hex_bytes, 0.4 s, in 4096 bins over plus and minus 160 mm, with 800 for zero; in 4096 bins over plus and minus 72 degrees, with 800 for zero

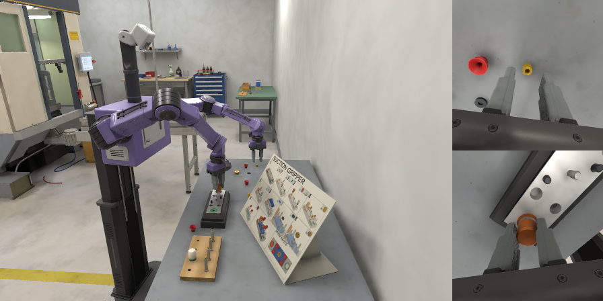R -47 602 1200, 0 100 0, -74 0 -67, 26. L 173 642 1621, 0 100 0, 99 0 17, 34. Base. Camera 689, -1 34 94, 100 2 0

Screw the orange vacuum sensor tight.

7FF800800801808D42D8A800800800800800800A41800800800
